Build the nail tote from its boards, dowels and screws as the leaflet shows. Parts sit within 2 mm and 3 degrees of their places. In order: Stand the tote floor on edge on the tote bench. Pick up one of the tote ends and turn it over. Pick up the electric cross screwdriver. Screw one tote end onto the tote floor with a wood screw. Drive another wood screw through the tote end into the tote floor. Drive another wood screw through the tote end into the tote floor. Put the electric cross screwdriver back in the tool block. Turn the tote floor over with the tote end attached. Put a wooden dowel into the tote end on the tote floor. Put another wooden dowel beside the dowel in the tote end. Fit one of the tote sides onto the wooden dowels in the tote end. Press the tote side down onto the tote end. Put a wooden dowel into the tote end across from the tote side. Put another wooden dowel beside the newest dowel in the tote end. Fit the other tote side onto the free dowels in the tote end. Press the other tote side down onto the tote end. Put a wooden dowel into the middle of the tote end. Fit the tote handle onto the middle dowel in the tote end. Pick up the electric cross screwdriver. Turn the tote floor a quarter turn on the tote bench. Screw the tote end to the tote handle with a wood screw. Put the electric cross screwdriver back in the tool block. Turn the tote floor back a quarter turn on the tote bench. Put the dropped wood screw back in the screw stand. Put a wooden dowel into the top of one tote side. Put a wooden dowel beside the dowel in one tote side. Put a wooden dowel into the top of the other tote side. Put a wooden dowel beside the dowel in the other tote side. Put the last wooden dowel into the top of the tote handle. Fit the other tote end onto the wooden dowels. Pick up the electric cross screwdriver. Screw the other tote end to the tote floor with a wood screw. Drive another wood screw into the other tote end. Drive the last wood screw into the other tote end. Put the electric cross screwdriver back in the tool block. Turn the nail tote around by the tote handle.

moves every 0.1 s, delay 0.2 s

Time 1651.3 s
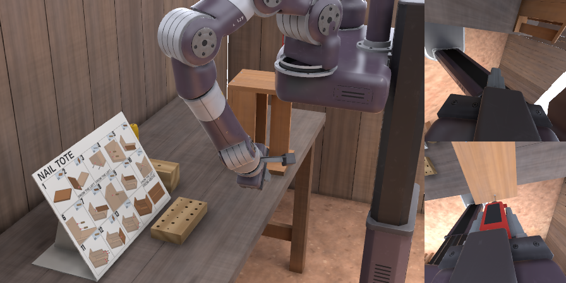C525 R556622690500600499534500594046e567501664 L530667557533564570518423561000e488567499

R480479488
R469481481
R458490476
R451499474500499501500
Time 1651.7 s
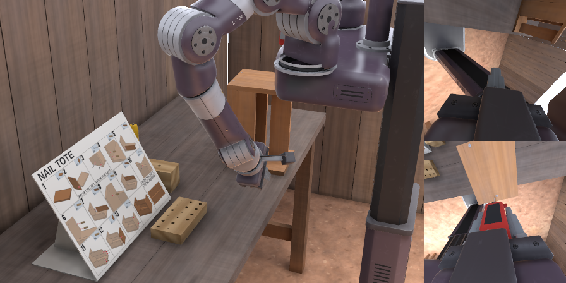C525 R551616688501600500535500593046e565497656 L530667558533564570518423562000e488567499

R449507476
R449512478
R450516479
R450519480499499502500
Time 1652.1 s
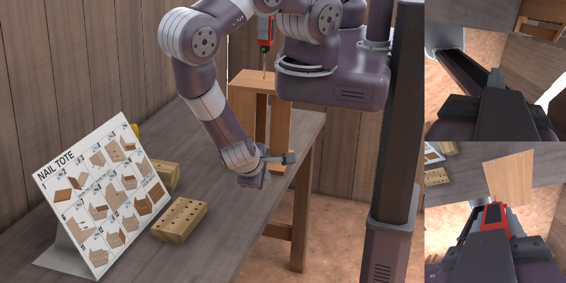C525 R531617677501600501535499594046e554499653 L530667557533564570518423562000e488567499

R451522482
R452524483
R452527484
R452529485
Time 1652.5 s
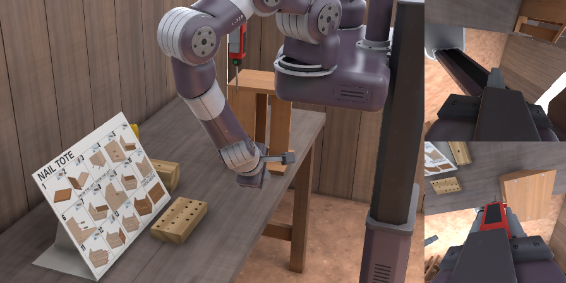C525 R510626669501600500534499594046e537508653 L529667557533564570518423562000e488567499

R453532487
R454534487
R455536488
R455536488
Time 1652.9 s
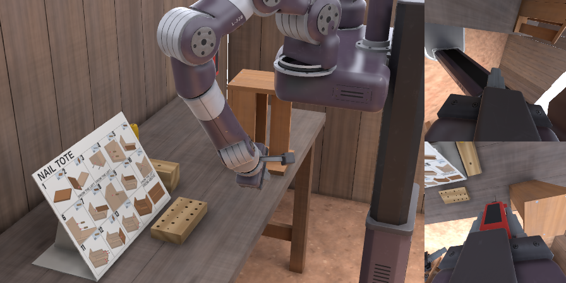C525 R490639663501600500534499594046e521523651 L529667557533564570518423562000e488567499

R456536489500499502500
R457536489
R460537488
R463535488
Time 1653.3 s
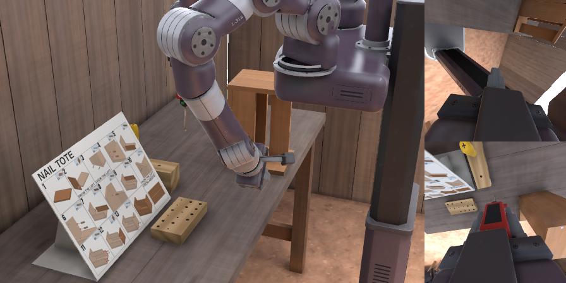C525 R472655658501600500533499594046e509542648 L529667557533564570518423562000e488567499

R472531490
R481526493
R491517497
R498509499
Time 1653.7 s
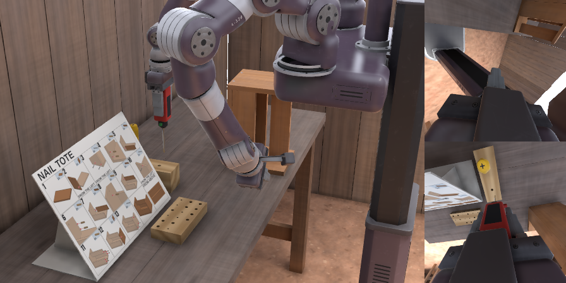C525 R458670653500600500533499594046e503561645 L529667557533564570518423562000e488567499

R501503500
hold
R501498501
hold
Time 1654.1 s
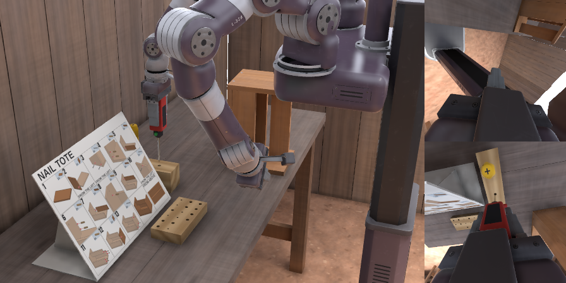C525 R456674652499600500533500594046e503564644 L530667557533564570518423562000e488567499

hold
hold
hold
R502498501
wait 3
R504502500
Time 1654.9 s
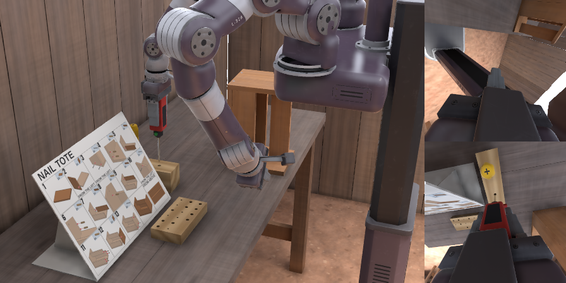C525 R456674652499600500533500594046e503564645 L529667557533564570518423562000e488567499

R506505499
R505508499
R503508500
R502505500
R502502500500499501500
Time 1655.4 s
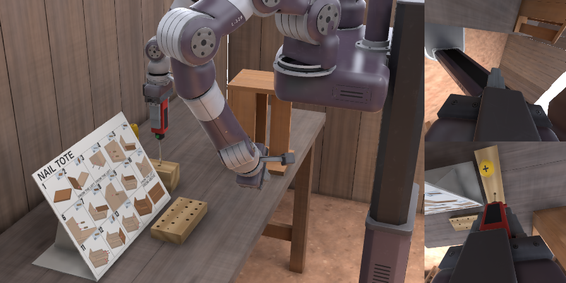C525 R458677652499600500533500594046e503566645 L529667557533564570518423562000e488567499

hold
hold
hold
hold
